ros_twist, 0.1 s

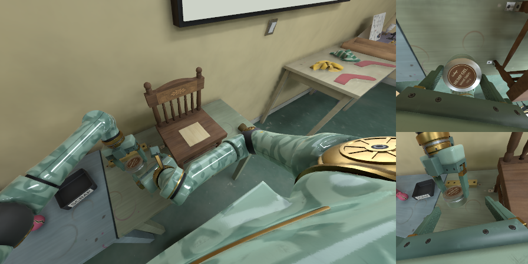R 417 7 190, 77 28 -57, 33 -94 -1, 104. L 490 61 142, -31 -11 -94, -16 -97 17, 84. Base. Head -31 50. Camera 132 -39 651, 55 -33 -76, -51 -86 0

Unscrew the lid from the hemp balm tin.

right_twist: {linear: {x: -0.008, y: 0.081, z: -0.126}, angular: {x: 0.14, y: -0.42, z: 0.02}}
right_gripper: {position: 0.104}
left_twist: {linear: {x: -0.002, y: 0.003, z: 0.010}, angular: {x: 0.00, y: 0.00, z: 0.00}}
left_gripper: {position: 0.074}
cmd_vel: {linear: {x: 0.000, y: 0.000}, angular: {z: 0.00}}
head: {pan: 0.00, tilt: 0.00}
